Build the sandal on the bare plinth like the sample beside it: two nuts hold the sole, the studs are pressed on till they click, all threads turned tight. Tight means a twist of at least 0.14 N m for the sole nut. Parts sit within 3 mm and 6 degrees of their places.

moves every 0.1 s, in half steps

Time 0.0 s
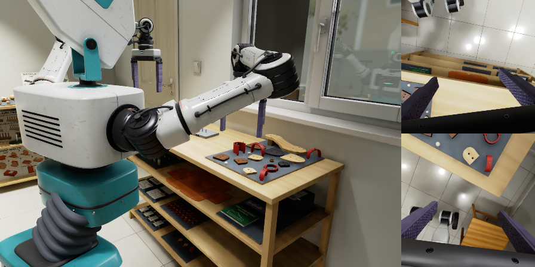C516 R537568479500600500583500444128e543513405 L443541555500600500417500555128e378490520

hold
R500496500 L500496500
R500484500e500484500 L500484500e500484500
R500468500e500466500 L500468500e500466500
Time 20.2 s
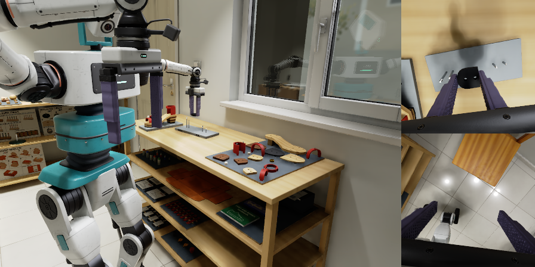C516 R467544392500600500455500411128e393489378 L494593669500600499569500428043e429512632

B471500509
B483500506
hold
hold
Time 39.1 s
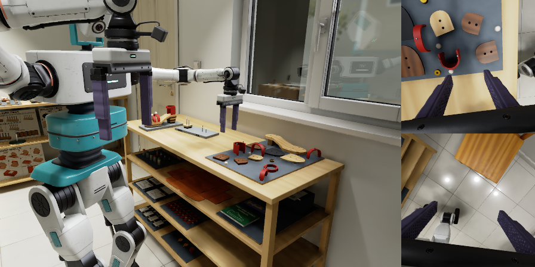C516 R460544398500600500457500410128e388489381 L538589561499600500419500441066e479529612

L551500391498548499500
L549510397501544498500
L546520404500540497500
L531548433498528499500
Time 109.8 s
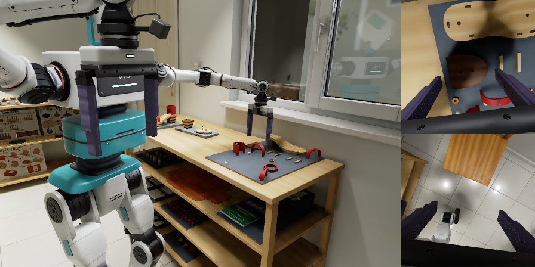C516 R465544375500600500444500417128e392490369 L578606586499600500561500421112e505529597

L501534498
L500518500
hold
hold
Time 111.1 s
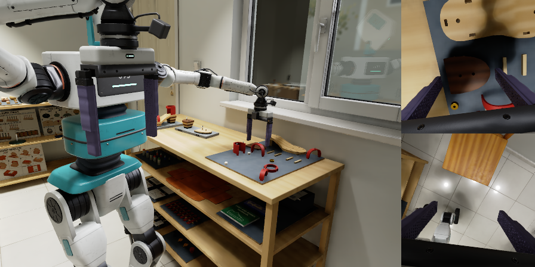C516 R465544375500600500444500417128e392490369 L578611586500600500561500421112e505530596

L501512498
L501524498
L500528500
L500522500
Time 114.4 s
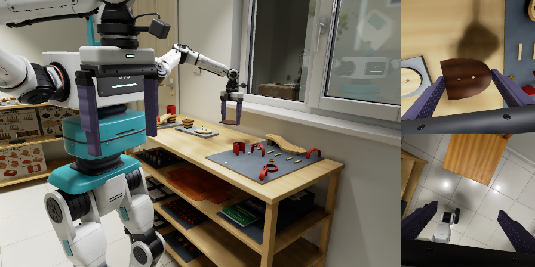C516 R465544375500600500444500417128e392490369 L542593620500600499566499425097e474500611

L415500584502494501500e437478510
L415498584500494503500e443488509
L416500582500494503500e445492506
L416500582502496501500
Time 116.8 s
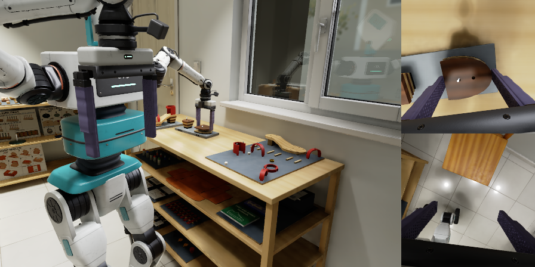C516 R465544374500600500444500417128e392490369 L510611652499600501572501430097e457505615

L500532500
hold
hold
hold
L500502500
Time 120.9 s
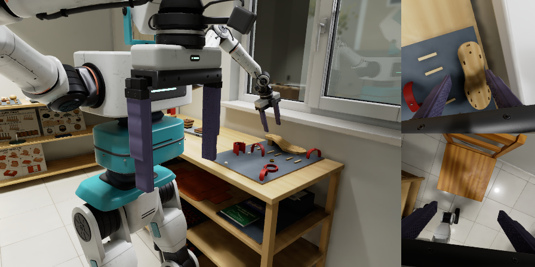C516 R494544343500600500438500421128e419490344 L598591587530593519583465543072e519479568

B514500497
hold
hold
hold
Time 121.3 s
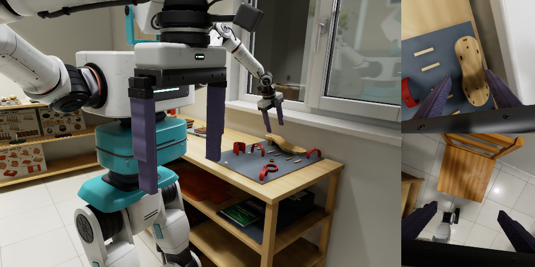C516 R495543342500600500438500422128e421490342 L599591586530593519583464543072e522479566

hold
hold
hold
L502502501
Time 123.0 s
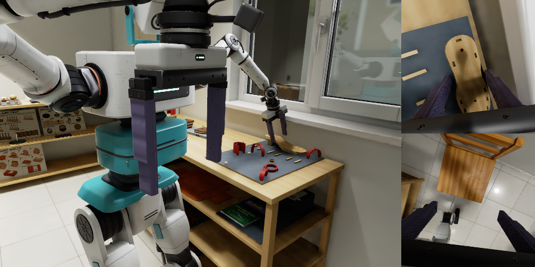C516 R495544342500600500438500422128e421490342 L607607590530594519583465544072e532492568

L511534509
L509528505
L508522503
L505512504
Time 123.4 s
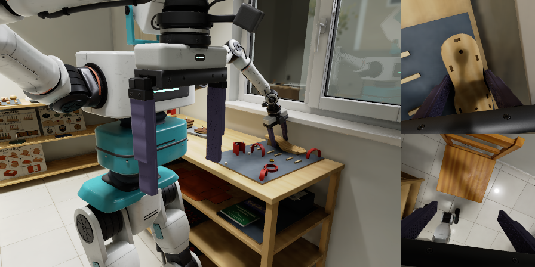C516 R495544342500600500438500422128e421490342 L609613591530594519583465544072e536498569

hold
hold
L500500500501500498460
L500500500500500500460
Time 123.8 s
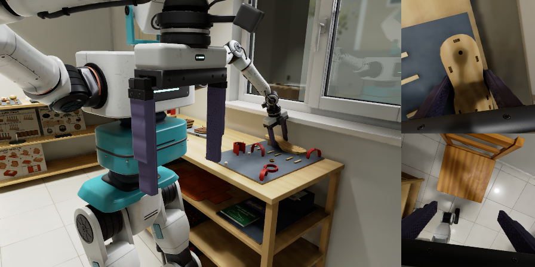C516 R495544342500600500438500422128e421490342 L609614592530593519583465544072e536498569

L500500500500500500460
hold
L498500499500500500460
L498500499500500500490
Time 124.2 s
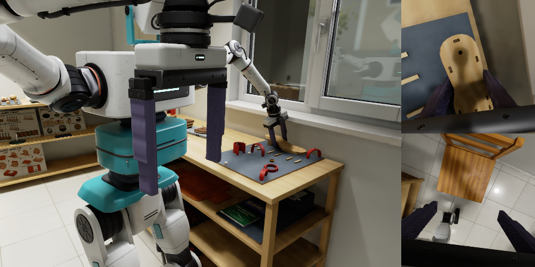C516 R495544342500600500438500422128e421490342 L609614592530593519583464543061e536498569

L500500500500500500490
L500500500500500500490
hold
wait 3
L500478500
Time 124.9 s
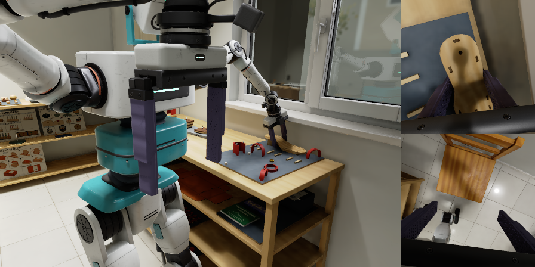C516 R495544342500600500438500422128e421490342 L609613591530593519583464544061e536498569

L497454498
L486428492e464452500
L471418485500502500500e450440499
L450424489500506500500
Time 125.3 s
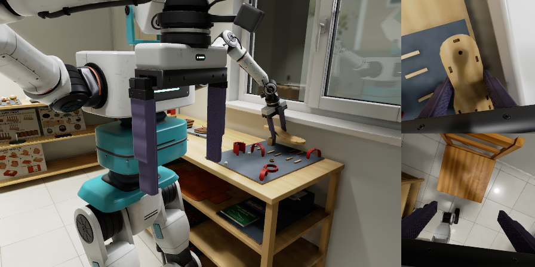C516 R495544342500600500438500422128e421489342 L605598589531593519583464542061e529488568

L434442497499508502500
L432464503497510500500
L439480504497510500500
L454490505499508502500
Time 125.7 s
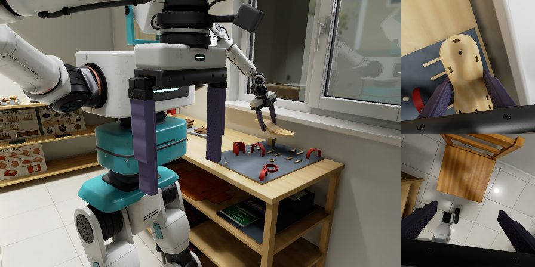C516 R495544342500600500438500422128e421489342 L592591590532593516586464537061e515478568

L468492503
L484496501500502500500
L494498501
hold
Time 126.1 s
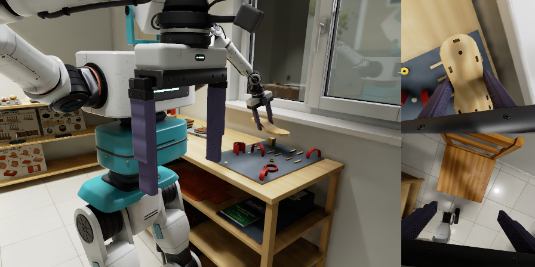C516 R495544342500600500438500422128e421490342 L588590590532593516587464535061e511477568

L500500500
B499500500
B494500502
B484500507
B472500512
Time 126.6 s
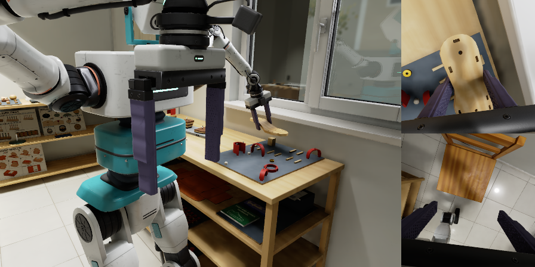C516 R494544344500600500439500421128e420490344 L585590593532593517586464536061e508477571

B461499516
B453499520
L498498499498500499500 B446499523
L499498502 B440499525
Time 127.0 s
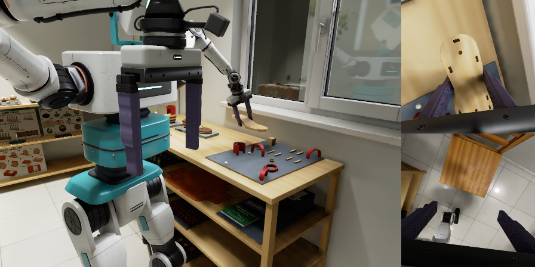C516 R485544359500600500443500418128e412489354 L561590613531593518584464541061e486477586

B436498527
R499498502 B434498528
B435498528
B438499526
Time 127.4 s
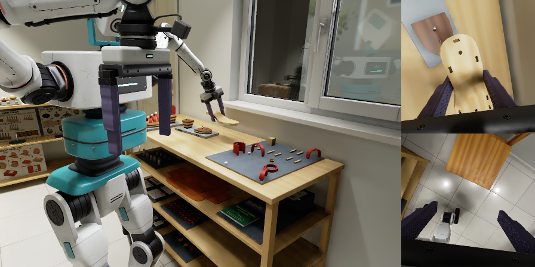C516 R471544379500600500450500413128e398489368 L525590639530593520580464548061e452477606

B442499524
R501502498 B448499522
B456499519
R500502497 L502500497 B466499515
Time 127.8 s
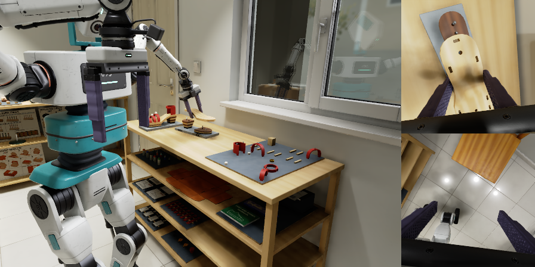C516 R458543395500600500456500410128e386489379 L494590657528593522577464553061e424477619

B477500510
B488500505
hold
hold
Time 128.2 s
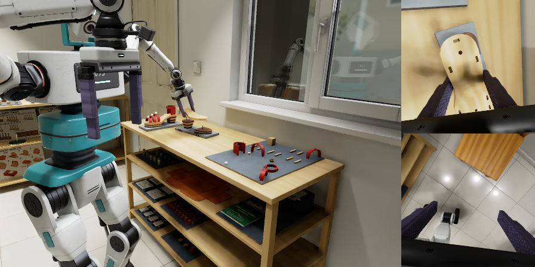C516 R454544399500600500458500409128e383490381 L486590662528593522576464555061e416477623

hold
hold
hold
L512500517
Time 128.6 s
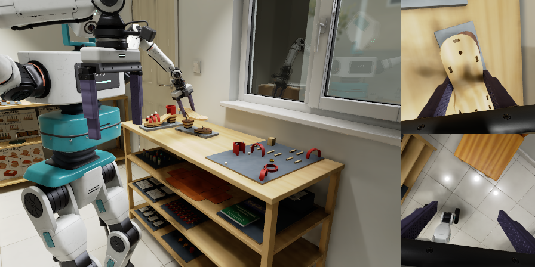C516 R455544399500600500458500409128e383490381 L486590662528593523576464555061e417477623

L526506535
L531522542
L528538539
L517542523
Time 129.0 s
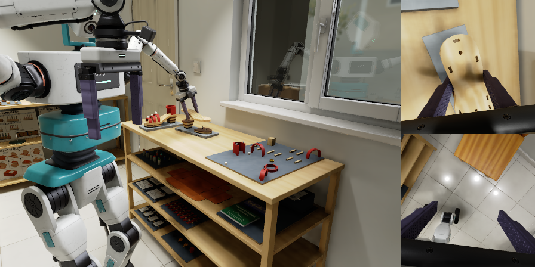C516 R455544399500600500458500409128e383490381 L492595670527594522576465555061e421485628

L505540509
L500530503
L500520500
L498510499
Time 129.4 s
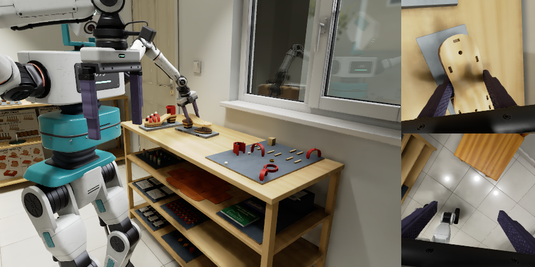C516 R455544399500600500458500409128e383490381 L493602671528593523576464555061e425489629

L498502499498500499500
hold
L500498500
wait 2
L501500498
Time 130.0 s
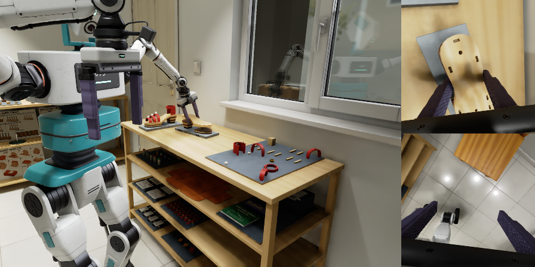C516 R455544399500600500458500409128e383490381 L493602671528593522576464555061e424489629

L504500498
hold
hold
hold
L498502499
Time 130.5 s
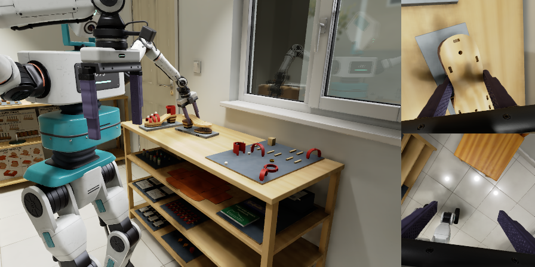C516 R455544399500600500458500409128e383490381 L493603671528593522576464555061e425490629

L498506499
L498508499
L500508500
L500506500
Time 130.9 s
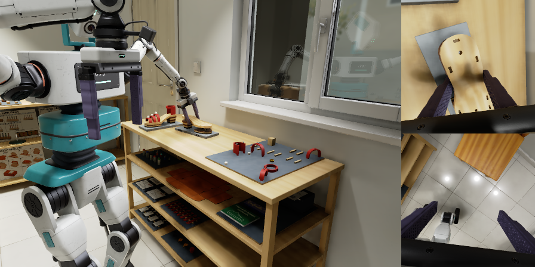C516 R455544399500600500458500409128e383490381 L493604671528593522576464555061e425490629

hold
hold
hold
L500504500
L500508500
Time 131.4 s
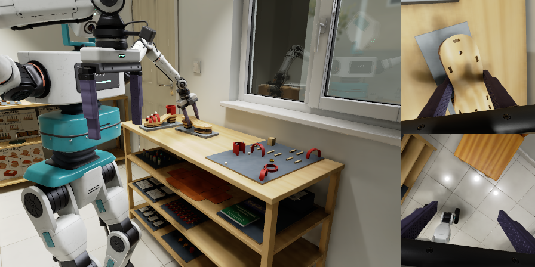C516 R455544399500600500458500409128e383490381 L493605671528593522576464555061e426491630

L500512500
L500510500
L500506500
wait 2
L498502499498498499500
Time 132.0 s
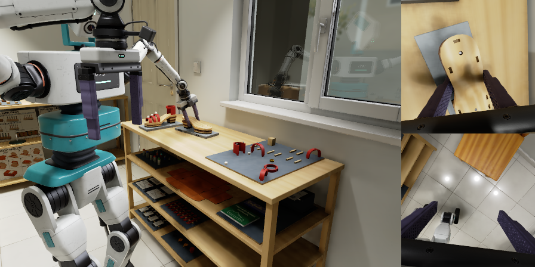C516 R454544399500600500458500409128e383490381 L493607671528593522576464555061e427491630

L498500499
L496500499500498500500
L497498500500498500500
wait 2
L498500499
L500500500500500500500
hold
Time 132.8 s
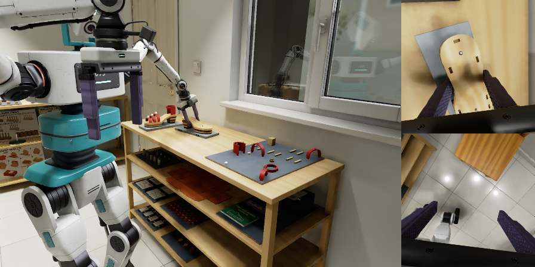C516 R455544399500600500458500409128e383490381 L493607671528593522575464555061e427491630

hold
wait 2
L499498502
L498498503500502500500
hold
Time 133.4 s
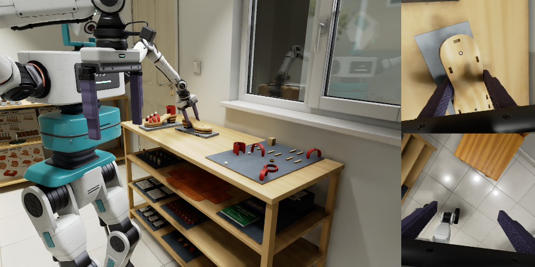C516 R455544399500600500458500409128e383490381 L493607671528593522575464555061e427492630

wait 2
L497498500
L498500499500498500500e499502502
Le499502502
hold
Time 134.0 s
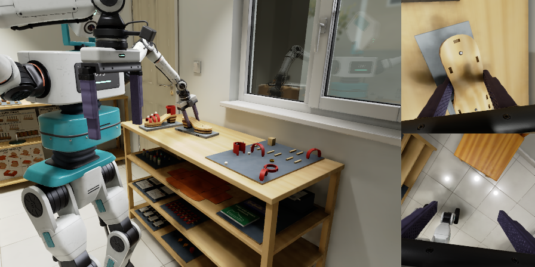C516 R455544399500600500458500409128e383489381 L493607671528593522575464555061e426492630

hold
L499498502
L499496502500500500500
L498496503500502500500
hold
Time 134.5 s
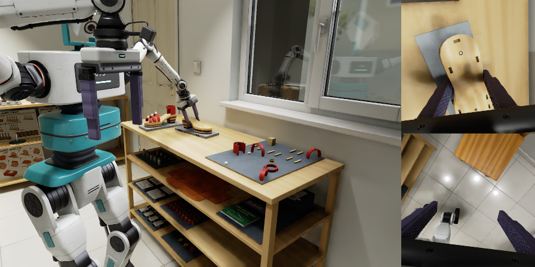C516 R455544399500600500458500409128e383489381 L493607671528593522576464555061e426492630

L498498503
hold
L499500502
L500500500502498501500
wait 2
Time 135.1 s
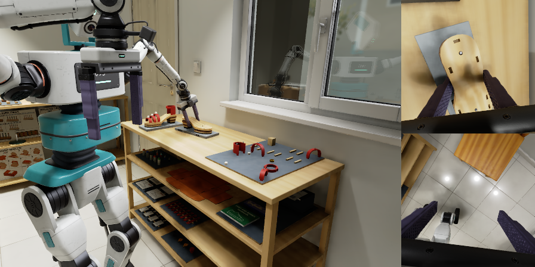C516 R455544399500600500458500409128e383489381 L493607671528593522575464555061e427492630

hold
hold
L499498502
hold
L498496503
hold
hold
L498498503
hold
L499500502
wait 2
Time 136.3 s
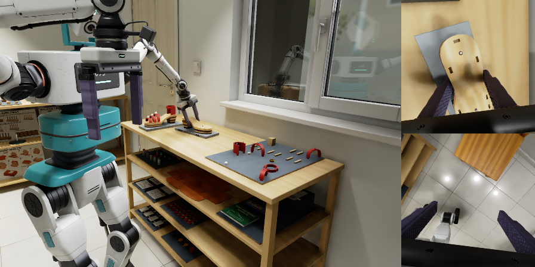C516 R455544399500600500458500409128e383489381 L493607671528593522575464555061e427492630

hold
L497498500
L496496502
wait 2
L495498504500498500500
L496498502
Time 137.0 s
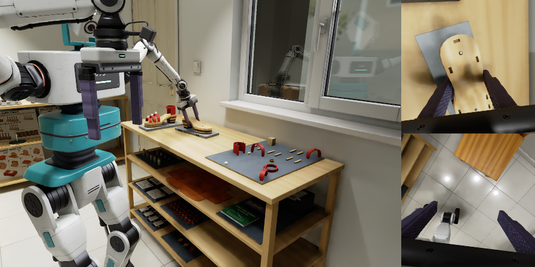C516 R455544399500600500458500409128e383489381 L493607671528593522575464555061e427492630

L496498502500500500500
L499500502
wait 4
L498498503
hold
L496498505
hold
hold
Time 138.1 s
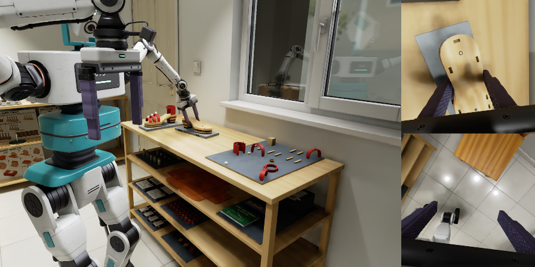C516 R455544399500600500458500409128e383489381 L493607671528593522575464555061e426492630

L496498502
L497500500
hold
L499500502
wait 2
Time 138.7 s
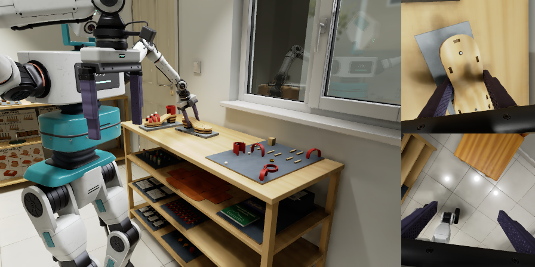C516 R455544399500600500458500409128e383489381 L493607671528593522575464555061e427492630

L499500502500500500514
hold
hold
hold
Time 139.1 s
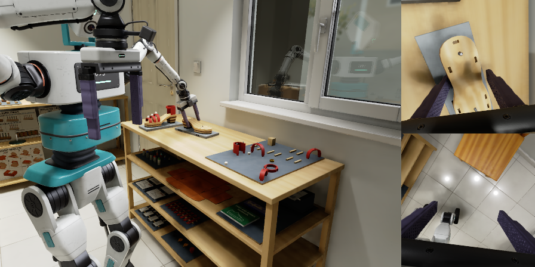C516 R455544399500600500458500409128e383489381 L493607671528593522575464555075e426492630

hold
hold
L495488496
L489466491
L487450490
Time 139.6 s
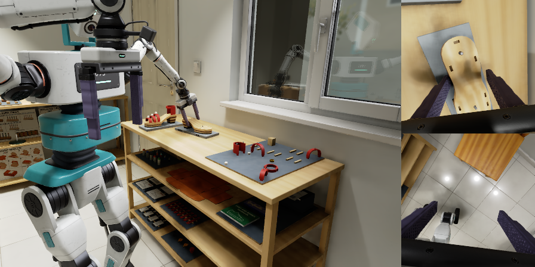C516 R455544399500600500458500409128e383489381 L492605671528593522575464555075e425489629

L492444491e469470488
L494448495e470478490
L497456498e476484492
L500472500e486490495
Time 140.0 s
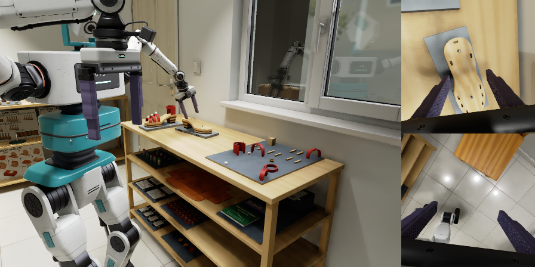C516 R455544399500600500458500409128e383490381 L490593669528593522575464555075e419483627

L503488500e496496499
Le499500502
hold
hold
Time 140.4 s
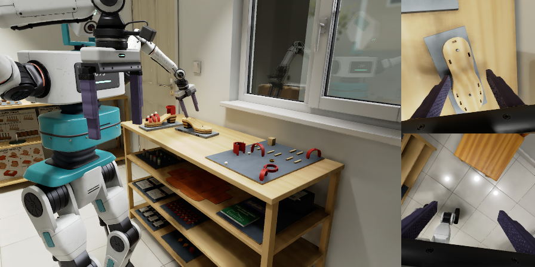C516 R455544399500600500458500409128e383489381 L490591669528593522575464555075e418483627

hold
hold
Le488510506
Le476522512
Le472528514
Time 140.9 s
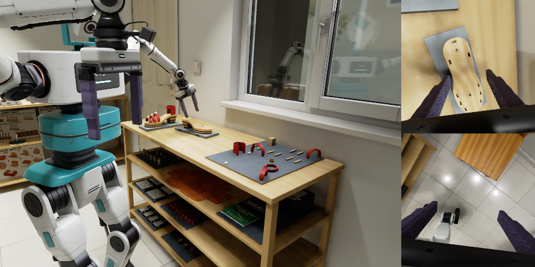C516 R455544399500600500458500409128e383489381 L490591669528593522575464555075e415485628

Le472530514
Le475532513
Le475534513
L502500497502500501460e479532511
